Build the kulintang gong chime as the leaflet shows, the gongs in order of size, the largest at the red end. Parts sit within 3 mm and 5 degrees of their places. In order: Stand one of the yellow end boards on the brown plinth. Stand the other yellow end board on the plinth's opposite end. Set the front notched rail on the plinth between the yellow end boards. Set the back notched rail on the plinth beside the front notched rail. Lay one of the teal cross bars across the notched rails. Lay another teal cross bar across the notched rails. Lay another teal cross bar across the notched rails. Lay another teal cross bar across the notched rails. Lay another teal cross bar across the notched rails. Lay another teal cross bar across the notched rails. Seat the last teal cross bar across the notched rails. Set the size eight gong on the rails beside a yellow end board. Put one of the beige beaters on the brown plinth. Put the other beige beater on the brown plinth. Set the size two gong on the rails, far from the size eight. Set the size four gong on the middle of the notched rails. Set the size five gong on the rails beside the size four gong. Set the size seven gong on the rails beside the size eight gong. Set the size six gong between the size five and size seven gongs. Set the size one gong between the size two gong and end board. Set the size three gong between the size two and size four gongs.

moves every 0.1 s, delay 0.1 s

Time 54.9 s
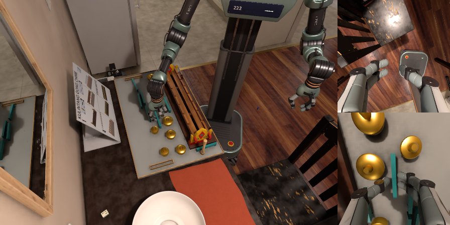C551 R484752448500600500405500469013t500484646i512515647m488515647e511669519 L657708429504600499402504522023t500520646i512481646m488481647e683670501

R500503501t500505500i500495500m500494500
Rt500501500i500494500m500499500
Rt500505497i500496498m500496498
Rt500511495i500492496m500492496
Rt500516492i500490494m500488494
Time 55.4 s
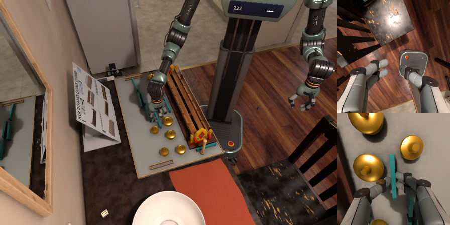C551 R484753448500600500405500469007t500487646i512511647m488511647e511669518 L657708429504600499402504522023t500520646i512481646m488481647e683670502

Ri500490495m500489495
hold
R501493501i500489496
R501486501t500514494
R502473501500499500500
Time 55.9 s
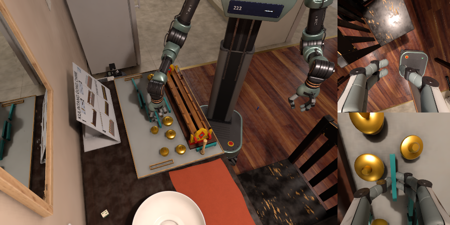C551 R484752448500600500405500469005t500489645i512511646m488511646e511669519 L657708429504600499402504522023t500520646i512481646m488481647e683670501

R504463502500495500500
R512458506499486501500
R521460510499477501500
R529471513500468501500
R534485515500463500500
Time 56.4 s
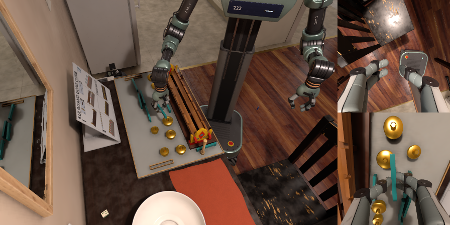C551 R490733451498600499415498447005t500489645i512511646m488511646e509668528 L657708429504600499402504522023t500520646i512481646m488481647e683670501

R537494516500461500500
R536498516499460501500
R535499515499460500500
R535500515499460500500
R535500515499461500500
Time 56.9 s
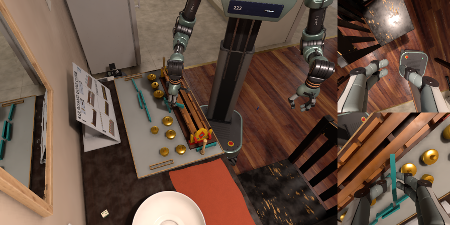C551 R509731459499600496471496404005t500489645i512511646m488511646e521671538 L657708429504600499402504522023t500520646i512481646m488481647e683670501

R533499515499463500500
R528499513499468500500
R521500510499476499500
R513501506499486499500
R506502503500493500500
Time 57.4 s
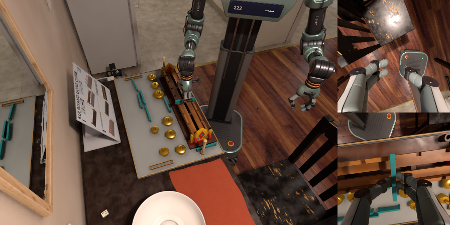C551 R524731465502600495526494404005t500489645i512511646m488511646e536671546 L657708429504600499402504522023t500520646i512481646m488481647e683670501

R502502501500497500500
hold
R500501501
hold
hold
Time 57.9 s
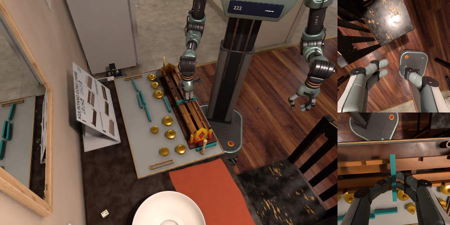C551 R525732465502600495530494405005t500489645i512511646m488511646e538671546 L657708429504600499402504522023t500520646i512481646m488481647e683670501

hold
hold
hold
R499499501
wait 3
R500501501500500501500
R500503501501499501500
R500506501
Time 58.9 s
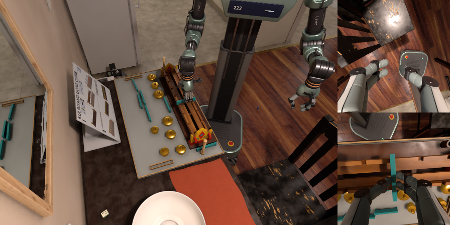C551 R524732465502600495530494405005t500489645i512511646m488511646e538671546 L657708429504600499402504522023t500520646i512481646m488481647e683670501

R500507500
R500508501
R500508501
R500507501
R500504501
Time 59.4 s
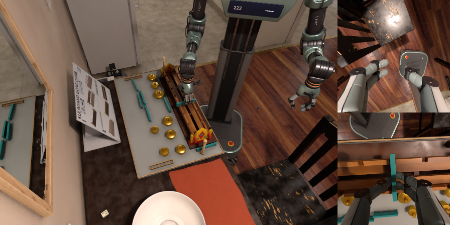C551 R524736465501600496531495405005t500489645i512511646m488511646e539672545 L657708429504600499402504522023t500520646i512481646m488481647e683670501

R500502501
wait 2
R500499501t500510496i500491497m500492497
Rt500504499i500497499m500497499
Rt500499500i500501500m500501500
R500499501t500498500i500502500m500502500
Rt500497500i500503500m500503500
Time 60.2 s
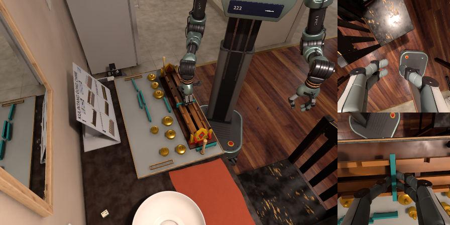C551 R524737465501600496531495405008t500487645i512512647m488512647e539672545 L657708429504600499402504522023t500520646i512481646m488481647e683670501

R500499501t500496500i500504500m500504500
R500495501t500494500i500506500m500506500
R500491501
R499487501m500503500
R498486501500502500500
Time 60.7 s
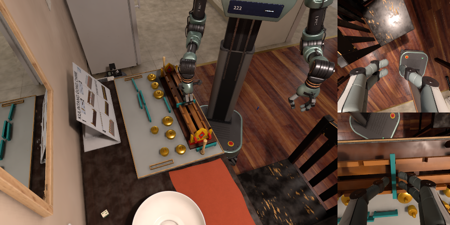C551 R524735465501600496531495405020t500481645i512518647m488518647e539672546 L657708429504600499402504522023t500520646i512481646m488481647e683670501

R491490500500508500500
R482496498501515500500
R469500497501525500500
R459500496501533500500
R453500496501538500500
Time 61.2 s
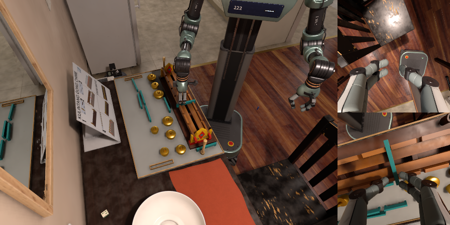C551 R515732464500600497503497400021t500480645i512519647m488518647e530671545 L657708429503600499402504522023t500520646i512481646m488481647e683670501

R453499496501539500500
R453499496501540500500
R452501496500541500500
R453512496500540499500
R453522496500539499500
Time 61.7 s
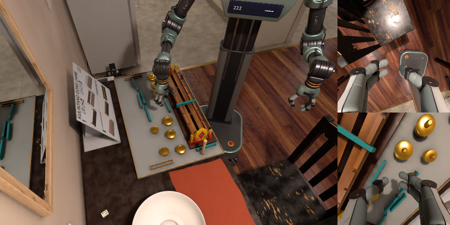C551 R489733461499600499436498423021t500480645i512519647m488518647e505665540 L657708429504600499402504522023t500520646i512481646m488481647e683670501

R457529496500536500500
R464530497500531500500
R476522499500521500500
R485513500500513500500
R494506500
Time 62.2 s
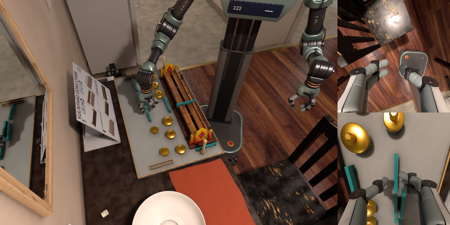C551 R470747460500600500406501467021t500480645i512519647m488518647e499663530 L657708429504600499402504522023t500520646i512481646m488481647e683670501

hold
R501499501500500501500
hold
hold
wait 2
R501503501
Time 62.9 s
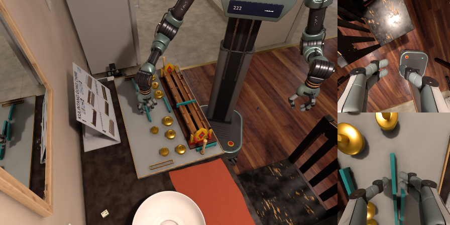C551 R469748459500600500405500470021t500480645i512519647m488518647e499663528 L657708429504600499402504522023t500520646i512481646m488481647e683670501

R501507501
R501510501
R501511500499500500500t500504500i500495500m500496500
R501510500t500505500i500494500m500495500
R501507501t500505500m500495500
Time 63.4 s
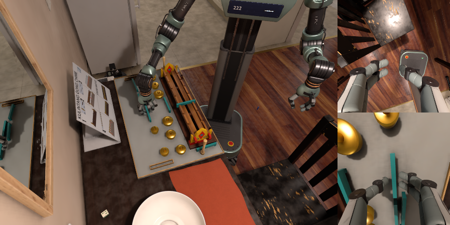C551 R470752459500600500405500470020t500481645i512518647m488518647e501664527 L657708429504600499402504522023t500520646i512481646m488481647e683670501

R501504501t500505500i500494500m500495500
Rt500505500i500494500m500495500
Rt500505500i500494500m500495500
Rt500501500i500498500m500499500
Rt500506497i500495497m500495498
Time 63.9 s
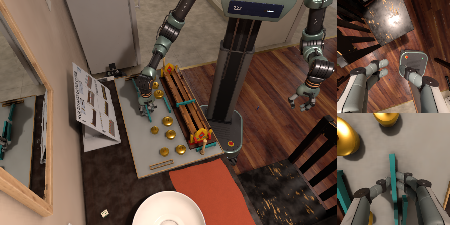C551 R470754459500600499405500470007t500487646i512511648m488512647e502664526 L657708429504600499402504522023t500520646i512481646m488481647e683670501

Rt500511494i500490495m500491496
R500498501t500516492i500488494m500488494
R500493500t500514493
R501487501500499500500t500514494i500488495
R505475504500496500500
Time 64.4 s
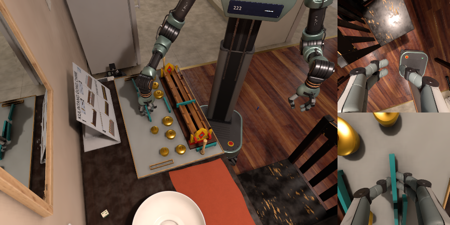C551 R470753459500600500405500470005t500489645i512510647m488511646e501664526 L657708429504600499402504522023t500520646i512481646m488481647e683670501

R510465509500490500500
R519458517500480501500
R529458525500471501500
R535469530500466500500
R538482532500463500500
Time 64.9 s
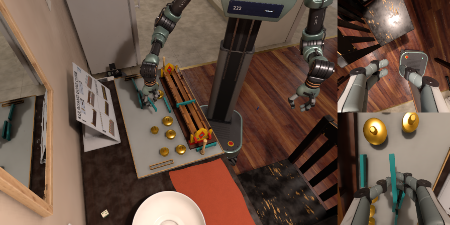C551 R477736466498600499416498445005t500489645i512510647m488511646e496659542 L657708429504600499402504522023t500520646i512481646m488481647e683670501

R539492532499462500500
R538497532499462500500
R538499533499462500500
R538500533499462500500
R536499531499463500500
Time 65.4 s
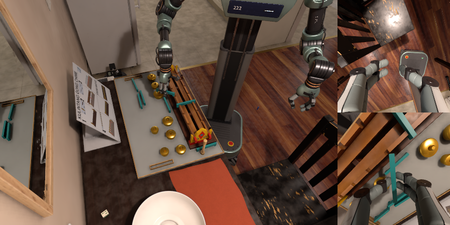C551 R497731483499600497470497405005t500489645i512510647m488511646e498652561 L657708429504600499402504522023t500520646i512481646m488481647e683670501

R535499530499465500500
R528499523499472500500
R521500517500479500500
R512501510500488500500
R505502505500495499500
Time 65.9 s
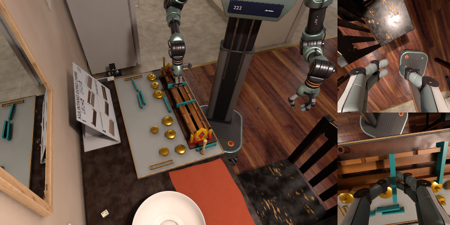C551 R513731496501600495525495403005t500489645i512510647m488511646e509649574 L657708429504600499402504522023t500520646i512481646m488481647e683670501

R501502501
R500502501
R501501500500500500500
hold
hold
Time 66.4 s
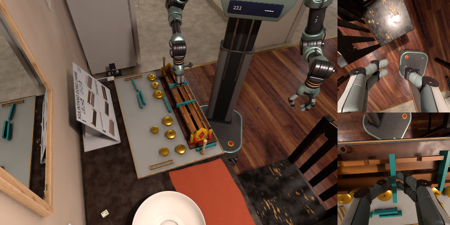C551 R514732497502600495530495405005t500489645i512510647m488511646e510649575 L657708429504600499402504522023t500520646i512481646m488481647e683670501

hold
R499500500
R498501500501501501500
R499502500
R500504500501501500500
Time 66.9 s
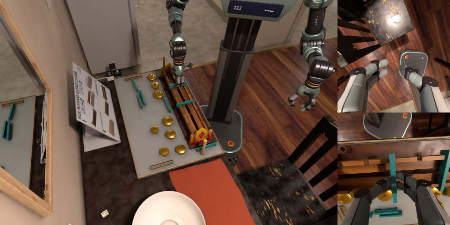C551 R514733497501600496529496404005t500489645i512510647m488511646e511649575 L657708429504600499402504522023t500520646i512481646m488481647e683670501

R500506500
R500508501
R500509501
R500509501
R501506500
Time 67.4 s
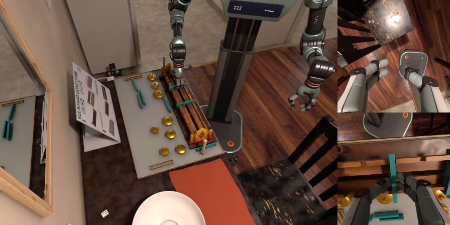C551 R514737497501600496529496404005t500489645i512510647m488511646e514652574 L657708429504600499402504522023t500520646i512481646m488481647e683670501

R500504500
R500502500
hold
hold
Rt500511496i500491497m500491497
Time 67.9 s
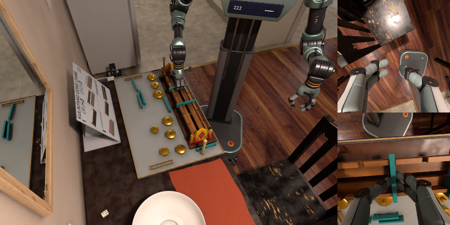C551 R514739497501600496529496404005t500489645i512510647m488511646e516653573 L657708429504600499402504522023t500520646i512481646m488481647e683670501

R500499501t500504499i500497499m500497499
Rt500499500i500501500m500501500
Rt500498500i500502500m500502500
Rt500497500i500503500m500503500
R500499500t500496500i500504500m500504500
R500498500t500494500i500506500m500505500
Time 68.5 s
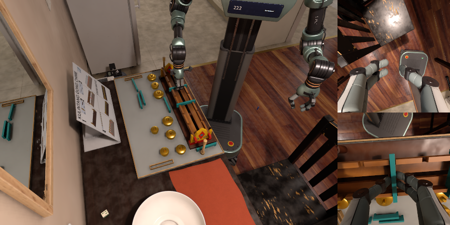C551 R514738497501600496529496404010t500486645i512513647m488514647e516653573 L657708429504600499402504522023t500520646i512481646m488481647e683670501

R500496500
R501495501m500503500
R501494501t500497500i500503500m500503500
R500494501t500490500i500511500m500511500
R500494500t500482500i500519500m500519500
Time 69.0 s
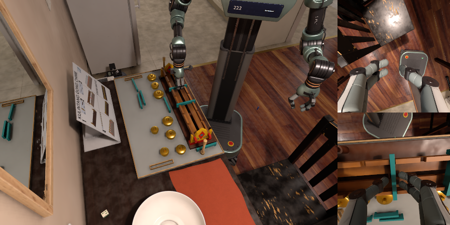C551 R514736497501600496529496404022t500480646i512519647m488519647e515652574 L657708429504600499402504522023t500520646i512481646m488481647e683670501

R500493500t500475500i500525500m500525500
R500492500t500472500i500528500m500528500
R500492501t500471499i500528499m500529499
R500492501t500475500i500524499m500527499
R497495500i500518499m500519499
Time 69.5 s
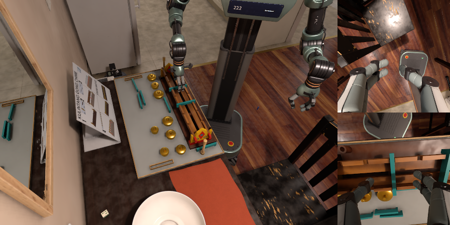C551 R514733497501600496529496404095t500443646i512555648m488555647e511650574 L657708429504600499402504522023t500520646i512481646m488481647e683670501

R493498499t500491500i500511499
R492499498500499500500t500495500
R491499498
R488500498
R485500497t500500499
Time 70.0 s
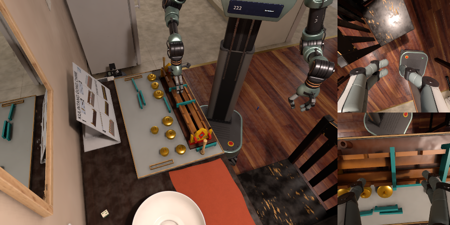C551 R510732496501600497530496405123t500429646i512569646m488570646e506648573 L657708429504600499402504522023t500520646i512481646m488481647e683670501

R482499496t500501500
R479499496501499500500
R477499496
R477499496
R476499495500499501500
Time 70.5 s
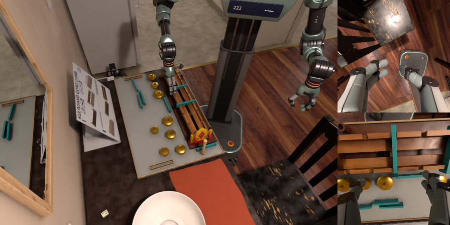C551 R499732494501600498530497405123t500430646i512569646m488570646e494643568 L657708429504600499402504522023t500520646i512481646m488481647e683670501

R476500496
R475500495
R475500495500499500500
R476501495501499500500
R476503496
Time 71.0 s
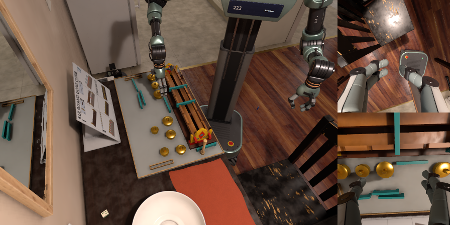C551 R486732491501600498532498405123t500430646i512569646m488570646e484637563 L657708429504600499402504522023t500520646i512481646m488481647e683670501

R475506496
R476508496500499501500
R476509495
R476510495500499500500
R478511496500499500500
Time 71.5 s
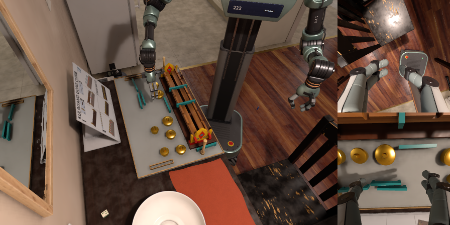C551 R473736488501600499533499406123t500430646i512569646m488570646e482638558 L657708429504600499402504522023t500520646i512481646m488481647e683670501

R481512497
R482513497501499501500
R482513497
R485511498
R487509498
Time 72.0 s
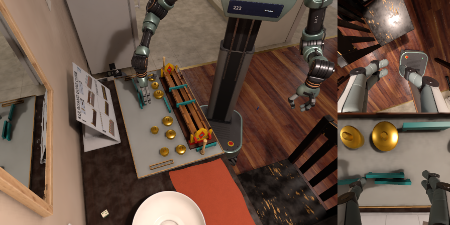C551 R462743486501600500534500406123t500430646i512569646m488570646e485646552 L657708429504600499402504522023t500520646i512481646m488481647e683670501

R491506499
R493504499
R495503499
R495503499
hold
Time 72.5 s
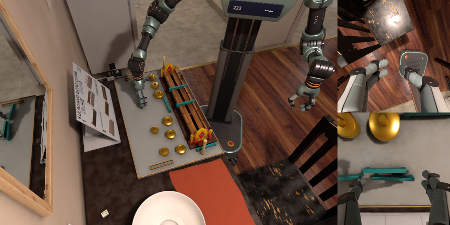C551 R458747485501600500534500406123t500430646i512569646m488570646e487649548 L657708429504600499402504522023t500520646i512481646m488481647e683670501

hold
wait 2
R500499501500499500500
hold
R500502501
R501506501
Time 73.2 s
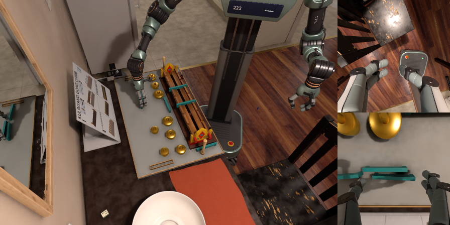C551 R457747485500600500535500406123t500430646i512569646m488570646e487650547 L657708429504600499402504522023t500520646i512481646m488481647e683670501

R501510501
R501512501500500501500t500504500i500495500m500495500
R500510500t500512500i500488500m500488500
R501507500m500488500
Ri500495500m500495500
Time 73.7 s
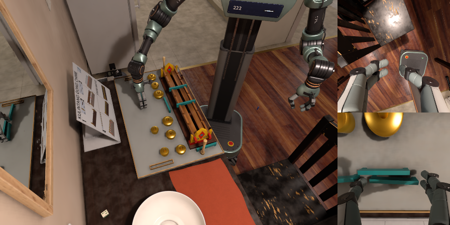C551 R457753485500600500535500406113t500434646i512564647m488565647e490653545 L657708429504600499402504522023t500520646i512481646m488481647e683670501

R501501501t500499501i500498501m500496501
Rt500509503i500492502m500488503
Rt500520503i500483502m500479503
Rt500525502i500481501m500479502
Rt500525501i500483499m500475501
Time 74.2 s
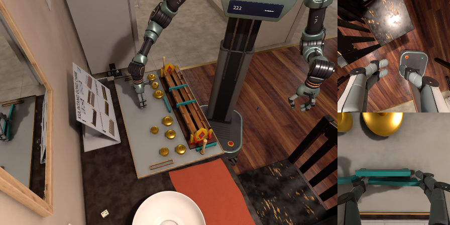C551 R457754485500600500535500406102t500438647i512552648m488562647e491654544 L657708429504600499402504522023t500520646i512481646m488481647e683670501

R500498501t500524499m500471500
R500494501t500519500i500496499m500473501
R501487501t500511500i500504500m500477502
R502474501500498500500t500506500i500509500m500480502
R505464503500496500500t500504500i500510500m500483502
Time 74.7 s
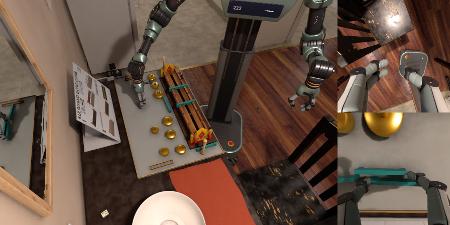C551 R457751485500600500535500406092t500442647i512537647m488565645e489652546 L657708429504600499402504522023t500520646i512481646m488481647e683670501

R514457509500488500500t500503500i500509500m500485502
R525456514500478500500t500503500i500507499m500487501
R536466519500469499500i500505499m500489501
R542479523500464499500t500504501i500504500
R546490524500461499500t500504501i500503500m500492501
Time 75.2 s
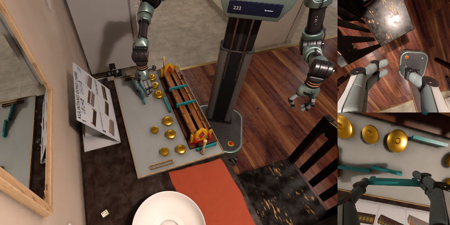C551 R466732490499600500561501421101t500437645i512549647m488561646e475630556 L657708429504600499402504522023t500520646i512481646m488481647e683670501

R546497524500461499500
R544499524500462499500
R544499524501461499500t500504501i500501500m500493501
R544499524501461499500
R544499524500462500500i500501500
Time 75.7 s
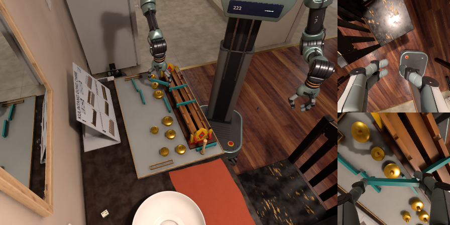C551 R489730502500600500598500479103t500436645i512552647m488561645e475621562 L657708429504600499402504522023t500520646i512481646m488481647e683670501

R538499521500467500500
R532500517500472500500t500505501
R522502512500480500500t500506501i500499500m500492501
R514505507500488500500t500507501
R507506503
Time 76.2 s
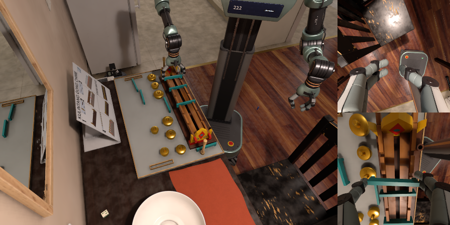C551 R507730512500600500594500534104t500436645i512552647m488561645e490629577 L657708429504600499402504522023t500520646i512481646m488481647e683670501

R502505501
R500502500500500500500
Rt500506501
Rt500505501
hold
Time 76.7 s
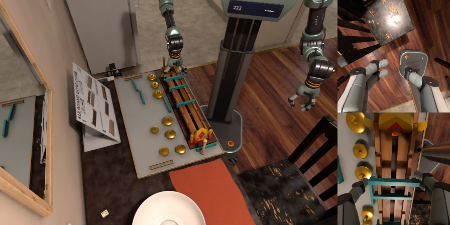C551 R509732513500600500592500539103t500436645i512552647m488561645e496632579 L657708429504600499402504522023t500520646i512481646m488481647e683670501

hold
R500500500500499499500i500501500
R500502500t500504501m500493502
R500504500
R501505500499500500500
R501505501t500507501i500499500m500491501
R501504501t500510501i500497500m500490501
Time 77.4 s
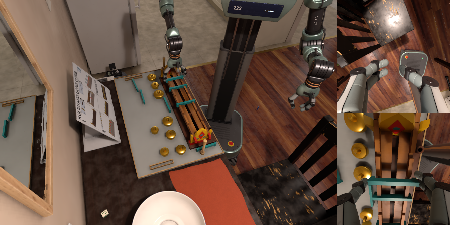C551 R509734513501600500592499539104t500436645i512552647m488561646e497633580 L657708429504600499402504522023t500520646i512481646m488481647e683670501

Rt500511502i500496500m500489501
Rt500509501
Rt500507501i500499500
Rt500505501i500501500m500490501
Rt500504501i500503500m500491501
R500500500t500504501
R499500500t500504501m500492501
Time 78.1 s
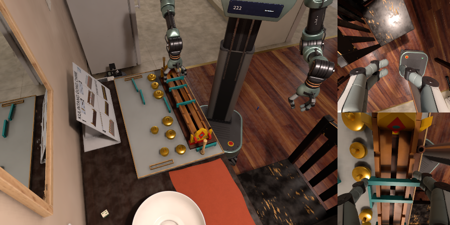C551 R509735513501600499592500539102t500437645i512550647m488561646e499634580 L657708429504600499402504522023t500520646i512481646m488481647e683670501

R499501500i500502500
R500502500t500504501m500493501
R501503500
R501504500
R500505500t500507501i500499500m500492501
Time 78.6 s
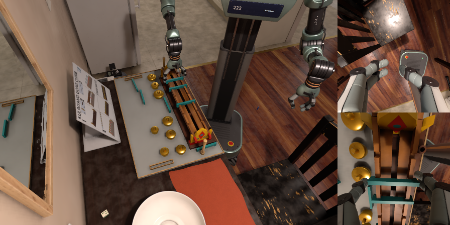C551 R509736513501600499592499539104t500436645i512552647m488561646e500635580 L657708429504600499402504522023t500520646i512481646m488481647e683670501

R500506500t500508501i500498500m500491501
hold
Rt500508501i500497500m500490501
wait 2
Rt500507501
Rt500505501i500498500m500492501
Rt500502500i500499500m500497500
Rt500499500i500501500m500501500
Rt500498500i500502500m500502500
R500499500t500497500i500504500m500503500
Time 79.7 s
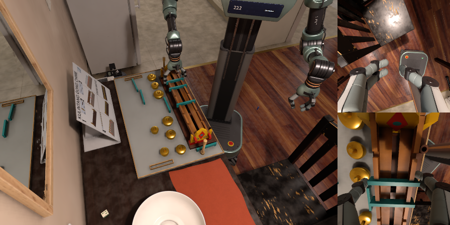C551 R509738513501600499592500539105t500436645i512553647m488563645e502638580 L657708429504600499402504522023t500520646i512481646m488481647e683670501

Rt500496500i500505500m500504500
R500498501t500492500i500513500m500508501
R500494501t500495501i500513500m500506501
R500487500m500503501
R500476500m500499501
